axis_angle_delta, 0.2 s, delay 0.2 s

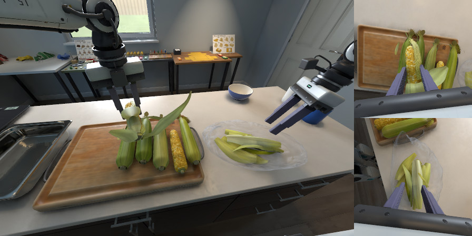R 394 -421 138, 10 33 -94, 86 -50 -9, 53. L 507 67 188, 6 -1 -100, 23 -97 2, 41. Base. Head -12 41. Camera 152 -17 450, 74 -16 -66, -21 -98 0

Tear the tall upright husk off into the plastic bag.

right position: 1.5 3.6 6.1; rotation: 0.93 0.21 -0.30 16.4; gripper: 7.6
left position: -0.7 -0.8 1.5; rotation: -0.08 0.12 0.99 17.4; gripper: 3.1
base: 0.0 0.0 0.0
head: -0.1 0.0
